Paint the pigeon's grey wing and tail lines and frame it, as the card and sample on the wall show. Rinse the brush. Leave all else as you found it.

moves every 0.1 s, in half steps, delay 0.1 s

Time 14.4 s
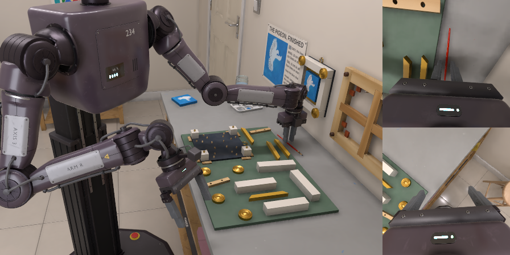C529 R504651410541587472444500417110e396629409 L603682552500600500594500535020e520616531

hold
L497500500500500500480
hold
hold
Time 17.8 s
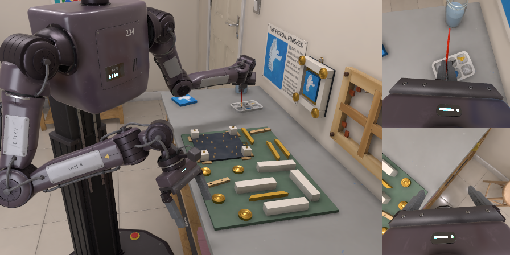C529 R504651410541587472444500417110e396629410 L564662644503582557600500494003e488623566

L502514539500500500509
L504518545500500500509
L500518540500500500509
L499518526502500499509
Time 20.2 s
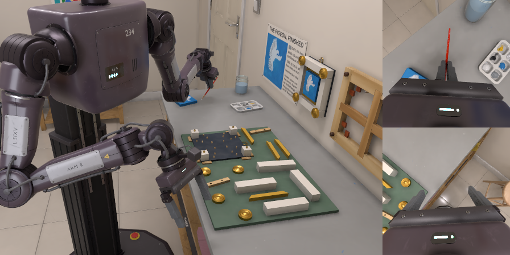C529 R504651410541587472444500417110e396629410 L524666665525589538583500444004e485627558

L419502508494528505509
L432502506494524505509
L451500504498518504509
L474498502500510503509
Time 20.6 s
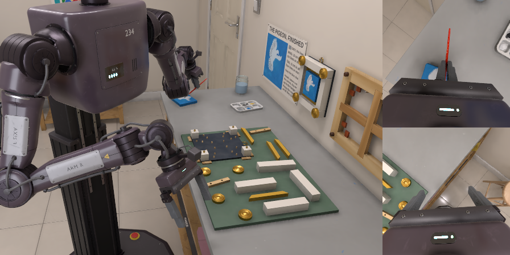C529 R504651410541587472444500417110e396629410 L508667667529591528570499428004e486625563

L490498500498502501509
L497498500500500500509
L499498498500500500509
L499498498500500500509
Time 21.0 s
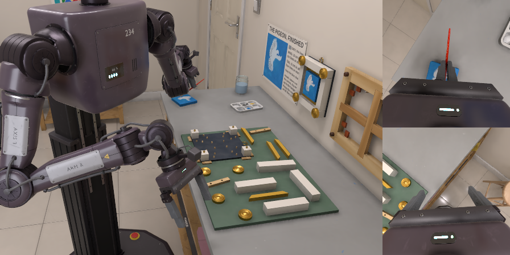C529 R504651410541587472444500417110e396629410 L504667667529592526566500425004e486624565

L499498498500500500509
L497500500500498500509
L497500500500498500509
L497498500499500498509
L497498500499500498509
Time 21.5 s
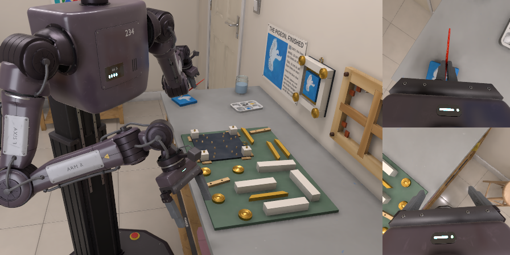C529 R504651410541587472444500417110e396629410 L504667667529592526567500426004e485624564

L499498498500500500509
L499498498500500500509
L497498500502500499509
L497498500502500499509
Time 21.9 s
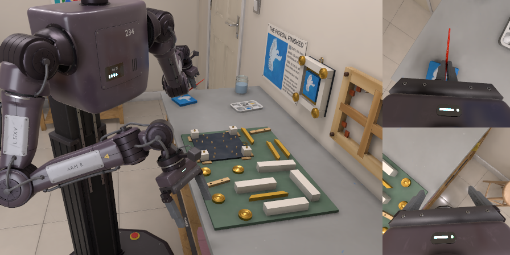C529 R504651410541587472444500417110e396629410 L504667667529592526567500426004e486624565

L497498500500500500509
L500500503500500500509
L508504517500500500509
L517508532500500500509
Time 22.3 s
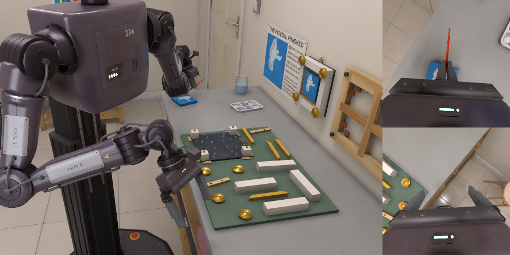C529 R504651410541587472444500417110e396629410 L505667667530592526567500426004e486624565

L525510546500500500509
L528512551500500500509
L524508545500500500509
L516506531502500499509
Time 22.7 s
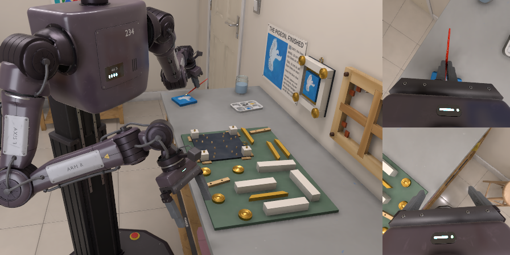C529 R504651410541587472444500417110e396629410 L510670677529592526567500425004e483619574

L506504515502500499509
L501504504500500500509
L500506500500500500509
L502506503500500500509
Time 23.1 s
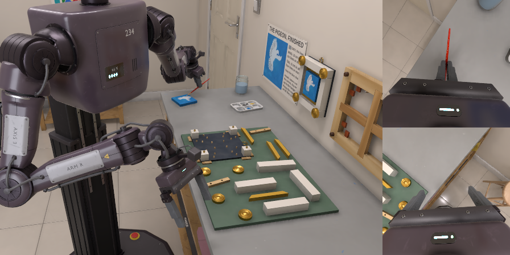C529 R504651410541587472444500417110e396629410 L513671681529592526567500425004e483615579

L510506510500500500509
L518504517502500499509
L513504510500500500509
L504500505500500500509
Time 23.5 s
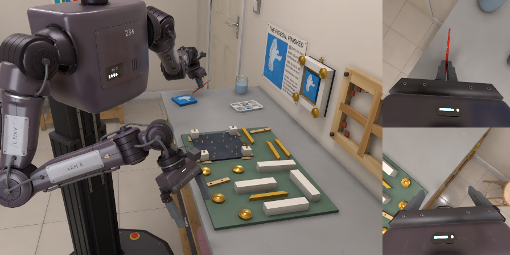C529 R504651410541587472444500417110e396629410 L515673683530592526567500425004e483612581

L497494500500500500509
L495490496502500499509
L487488482504500495509
L477490470507500492509
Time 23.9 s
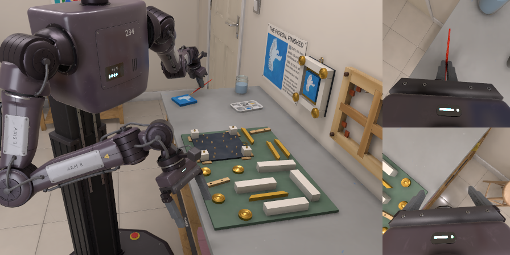C529 R504651410541587472444500417110e396629410 L516673684530592526566500425004e483612582

L480494477505500494509
L492498493502500499509
L501502502500500500509
L504506505500500500509
